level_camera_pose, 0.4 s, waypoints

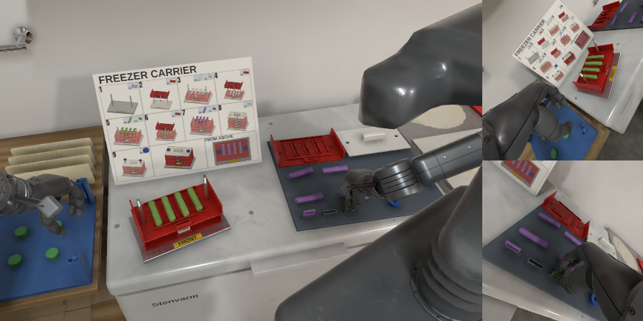R 280 747 619, 0 100 0, -16 0 99, 0, tips 15 39 124, 23 53 125, 6 53 125, -10 40 59, -21 39 54. L -333 589 448, 0 100 0, -24 0 -97, 31, tips 15 -24 124, 23 -70 125, 6 -70 125, -10 -40 66, -21 -39 60. Base. Camera 782, 0 69 72, 100 0 0
R570687405500600500484500599000t500500500i500500500m500500500r500500500l500500500 L417647362500600500476500403031t500500500i500500500m500500500r500500500l500500500 B500500500

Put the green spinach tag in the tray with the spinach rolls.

R562676403502600497481503598000t502513495i498494497m500494497r499502498l500501498 Lr500500499
